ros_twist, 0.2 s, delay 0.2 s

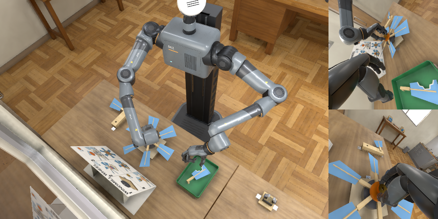R 506 -34 108, 0 0 -100, -64 -77 0, 21, tips 16 28 123, 25 66 125, 6 65 124, -14 42 57. L 528 275 170, 40 4 -92, -17 99 -3, 63, tips 16 -7 123, 27 -86 125, 6 -86 125, -13 -40 67. Base. Camera 948 499 1397, -42 -36 -83, -52 85 -10

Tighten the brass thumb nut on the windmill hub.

right_twist: {linear: {x: 0.003, y: 0.000, z: 0.000}, angular: {x: -0.02, y: 0.02, z: -1.97}}
right_gripper: {position: 0.007}
right_thumb: {thumb_x: 0.000, thumb_y: 0.000, thumb_z: 0.000}
right_index: {index_x: 0.000, index_y: 0.000, index_z: 0.000}
right_middle: {middle_x: 0.000, middle_y: 0.000, middle_z: 0.000}
right_ring: {ring_x: 0.000, ring_y: 0.000, ring_z: 0.000}
left_twist: {linear: {x: 0.000, y: 0.000, z: 0.000}, angular: {x: 0.00, y: 0.00, z: 0.00}}
left_gripper: {position: 0.063}
left_thumb: {thumb_x: 0.000, thumb_y: 0.000, thumb_z: 0.000}
left_index: {index_x: 0.000, index_y: 0.000, index_z: 0.000}
left_middle: {middle_x: 0.000, middle_y: 0.000, middle_z: 0.000}
left_ring: {ring_x: 0.000, ring_y: 0.000, ring_z: 0.000}
cmd_vel: {linear: {x: 0.000, y: 0.000}, angular: {z: 0.00}}
